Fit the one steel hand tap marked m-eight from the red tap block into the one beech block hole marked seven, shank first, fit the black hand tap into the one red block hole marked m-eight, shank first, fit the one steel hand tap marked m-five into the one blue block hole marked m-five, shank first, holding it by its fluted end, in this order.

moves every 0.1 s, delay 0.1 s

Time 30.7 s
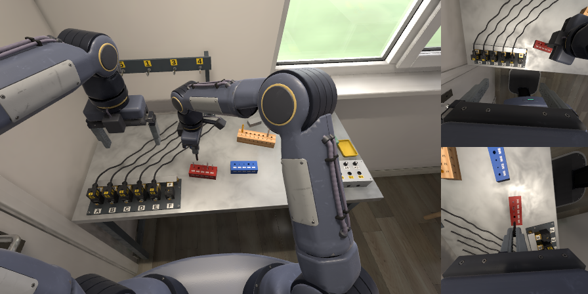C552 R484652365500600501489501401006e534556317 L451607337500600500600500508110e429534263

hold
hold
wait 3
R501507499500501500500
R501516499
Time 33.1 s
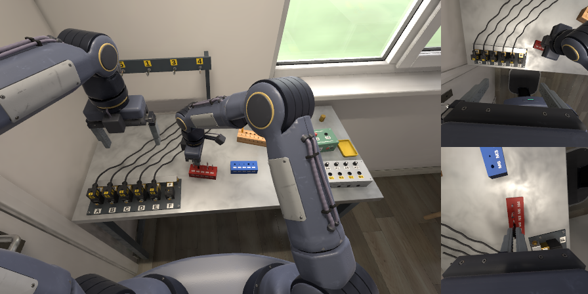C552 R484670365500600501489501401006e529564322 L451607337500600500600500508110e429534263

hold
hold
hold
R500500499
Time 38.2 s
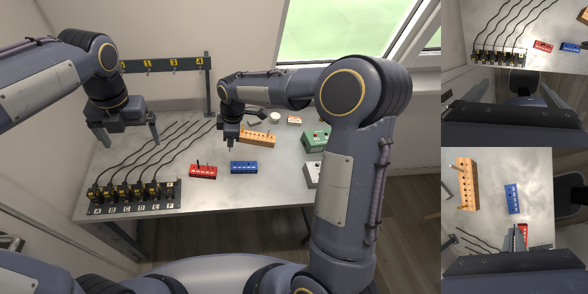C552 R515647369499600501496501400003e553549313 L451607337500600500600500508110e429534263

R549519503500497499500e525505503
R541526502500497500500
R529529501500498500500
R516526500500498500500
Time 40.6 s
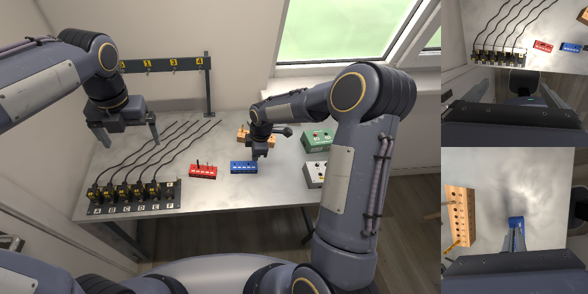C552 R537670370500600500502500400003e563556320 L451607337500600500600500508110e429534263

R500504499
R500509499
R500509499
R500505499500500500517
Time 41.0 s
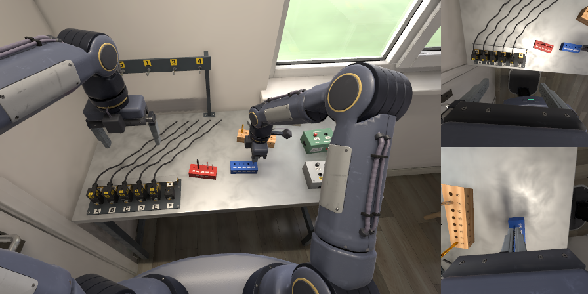C552 R537673370500600500502500400003e562557321 L451607337500600500600500508110e429534263

R500502499
hold
hold
hold
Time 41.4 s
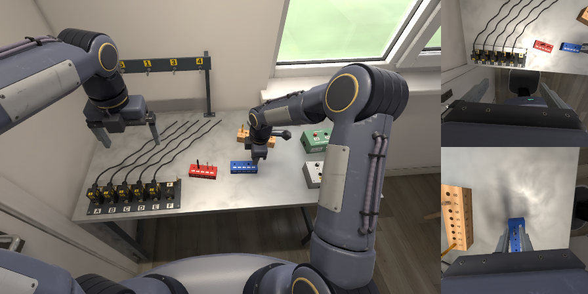C552 R537674370500600500502500400020e562558322 L451607337500600500600500508110e429534263

hold
R500492499500500500520
R500483499
R500471499
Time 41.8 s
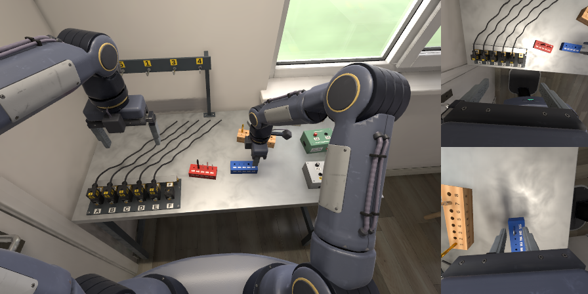C552 R537672370500600500502500400040e562558321 L451607337500600500600500508110e429534263

R501463498
R505456495
R510456490e515480474
R518463484
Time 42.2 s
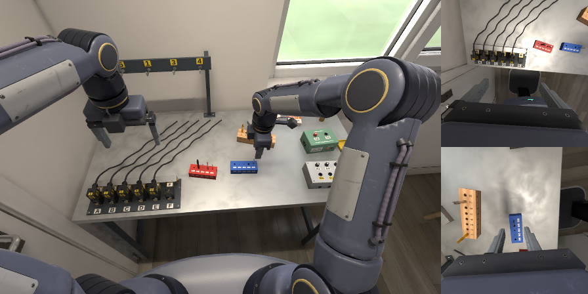C552 R538656369500600501502501400040e564551314 L451607337500600500600500508110e429534263

R522474481
R520484483
R515491487
R509496492
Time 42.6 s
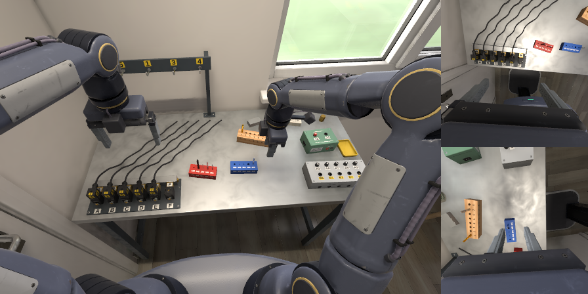C552 R545647363500600501502501400040e571544304 L451607337500600500600500508110e429534263

R505497495
hold
hold
hold
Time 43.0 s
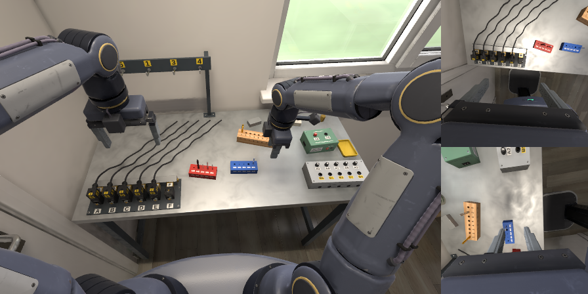C552 R547646361500600500502500400040e573543301 L451607337500600500600500508110e429534263

hold
hold
hold
hold
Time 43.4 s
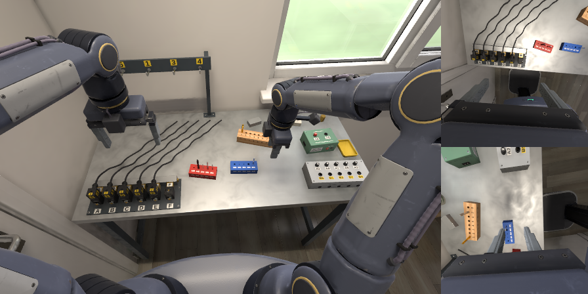C552 R547646361500600500502500400040e572543301 L451607337500600500600500508110e429534263

hold
hold
hold
hold
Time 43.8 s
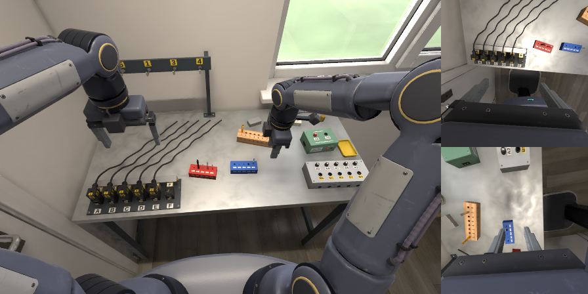C552 R547646361500600500502500400040e572543301 L451607337500600500600500508110e429534263

done
